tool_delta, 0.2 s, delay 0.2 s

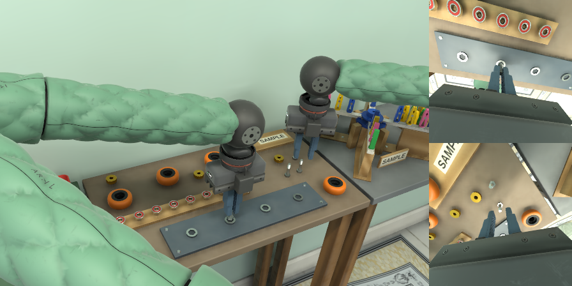R 253 608 839, 0 100 0, 100 0 -6, 24. L 70 618 647, 0 100 0, 90 0 43, 6. Camera 667, 3 57 82, 100 -6 0

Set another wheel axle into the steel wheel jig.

R500500524 L500500500500500500494
